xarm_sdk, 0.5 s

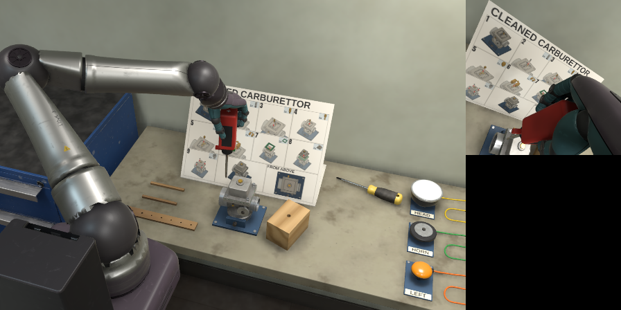R 530 -61 302, -1 0 -100, 98 -18 -1, 34, tips -1 20 122, 22 66 125, 5 73 125, -12 79 122, -28 68 109. Base. Camera -445 -399 1097, 72 23 -65, 30 -95 0
arm.set_servo_cartesian([529.8, -60.9, 302.4, -179.5, 0.0, 79.4])
arm.set_gripper_position(303)
arm.move_thumb(-0.7, 20.2, 122.4)
arm.move_index(22.1, 66.0, 124.7)
arm.move_middle(5.5, 72.9, 125.2)
arm.move_ring(-11.8, 78.6, 122.0)
arm.move_little(-27.8, 67.9, 109.4)
base.move(0.0, 0.0, 0.0)

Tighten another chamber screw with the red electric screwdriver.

arm.set_servo_cartesian([555.3, -136.4, 294.4, -179.9, -0.5, 70.0])
arm.set_gripper_position(168)
arm.move_thumb(8.1, 52.4, 114.1)
arm.move_index(20.9, 51.0, 120.0)
arm.move_middle(4.9, 62.6, 122.2)
arm.move_ring(-11.8, 73.8, 121.5)
arm.move_little(-27.6, 68.6, 109.4)
